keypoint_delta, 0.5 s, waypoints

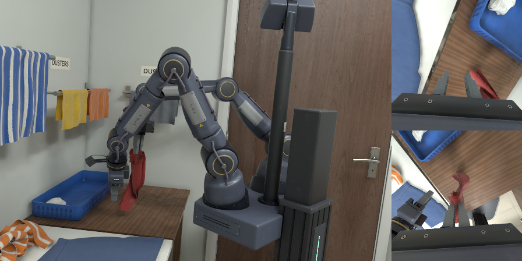R -201 280 1368, -5 100 -8, 56 9 82, 6. L -258 417 1250, -10 93 36, -25 -38 89, 33. Base. Camera 552, 1 13 99, 100 -8 0

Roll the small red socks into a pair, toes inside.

R527530473496502517516498511 L500500500500500500500500500 B500500500
